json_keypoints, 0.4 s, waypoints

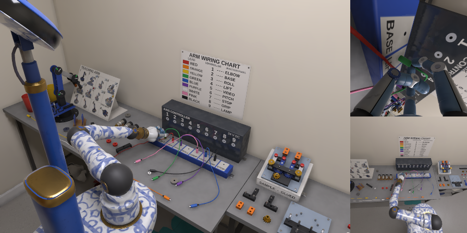R 644 278 868, 86 -18 -47, 43 -24 87, 20, tips 0 28 102, 11 9 146, -6 10 143. Base. Camera -380 -597 1841, 67 52 -53, 62 -79 1
{"arm": {"points": [540.3, 299.8, 925.2, 635.0, 283.0, 850.6, 652.3, 273.1, 885.8], "thumb": [0.0, 28.3, 101.6], "index": [11.3, 9.1, 145.9], "middle": [-6.4, 10.0, 142.5]}, "base": [0.0, 0.0, 0.000]}

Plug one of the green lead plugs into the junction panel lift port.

{"arm": {"points": [542.8, 299.5, 932.8, 641.1, 280.1, 865.9, 650.3, 274.9, 884.2], "thumb": [0.0, 28.2, 102.3], "index": [-2.7, 2.0, 138.0], "middle": [5.6, 0.5, 134.6]}}
